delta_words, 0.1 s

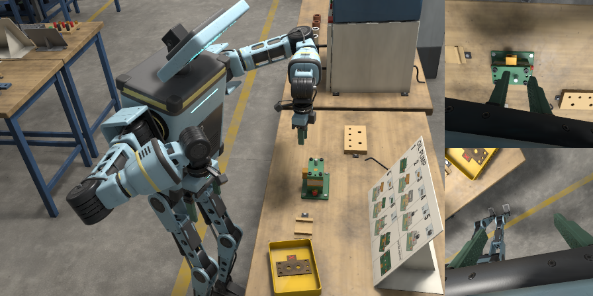R -148 875 944, 0 100 0, -52 0 -85, 110. L 179 985 1362, -1 100 0, 40 0 92, 30. Base. Camera 1196, -7 59 81, 99 11 0

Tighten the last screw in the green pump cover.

done
